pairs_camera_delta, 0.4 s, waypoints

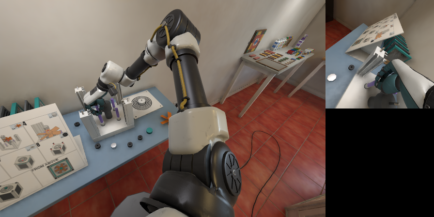R -317 20 614, -9 71 70, -90 24 -36, 0, tips 16 39 124, 21 53 125, 4 52 124, -10 40 66, -21 39 60. Base. Head -64 42. Camera 610, 9 -71 -70

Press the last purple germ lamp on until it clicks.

position x=+1 y=+12 z=+10 rotation rx=-0.1 ry=+0.1 rz=-0.2 thumb thumb_x=-3 thumb_y=+0 thumb_z=+0 index index_x=+0 index_y=-4 index_z=-2 middle middle_x=+0 middle_y=+0 middle_z=+0 ring ring_x=+0 ring_y=+0 ring_z=+0 little little_x=+0 little_y=+0 little_z=+0 | base forward=+0 left=+0 turn_left=+0.0 | head pan=+0.1 tilt=+0.0
